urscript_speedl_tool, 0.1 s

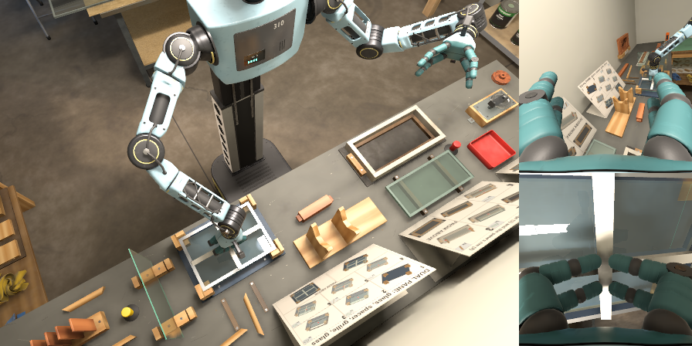R -117 1158 273, -15 98 -10, -85 -18 -49, 6, tips 19 -12 108, 19 11 107, -19 11 107, -19 -11 107. L 502 715 636, -52 7 -85, -82 23 52, 112, tips 19 66 131, 19 -66 131, -19 -66 131, -19 66 131. Base. Camera 1210, 0 90 43, 100 0 0

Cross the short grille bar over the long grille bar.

speedl(in_tool([0.004, -0.002, 0.018, 0.48, -0.01, 0.00]), a=5) # right
rq_move(255) # right
set_thumb([0.000, 0.000, 0.000]) # right
set_index([0.000, 0.000, 0.000]) # right
set_middle([0.000, 0.000, 0.000]) # right
set_ring([0.000, 0.000, 0.000]) # right
speedl(in_tool([0.000, 0.000, 0.000, 0.00, 0.00, 0.00]), a=5) # left
rq_move(0) # left
set_thumb([0.000, 0.000, 0.000]) # left
set_index([0.000, 0.000, 0.000]) # left
set_middle([0.000, 0.000, 0.000]) # left
set_ring([0.000, 0.000, 0.000]) # left
set_base([0.000, 0.000, 0.00])
